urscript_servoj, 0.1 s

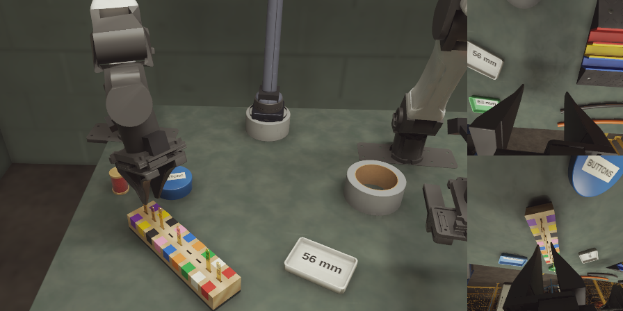R joints 22 2 110 48 80 -25, 358 -167 88, 24 28 -93, -76 65 0, 20. L joints 1 26 74 81 88 -2, 399 294 116, -1 -3 -100, 5 100 -3, 75. Camera 906 45 583, -80 -11 -59, -14 99 0
servoj([0.3899, 0.0414, 1.9141, 0.8414, 1.4035, -0.4436]) # right
rq_move(187) # right
servoj([0.0096, 0.4516, 1.2907, 1.4139, 1.5439, -0.0419]) # left
rq_move(0) # left

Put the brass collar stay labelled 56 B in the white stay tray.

servoj([0.3950, 0.0429, 1.9480, 0.8011, 1.4035, -0.4406]) # right
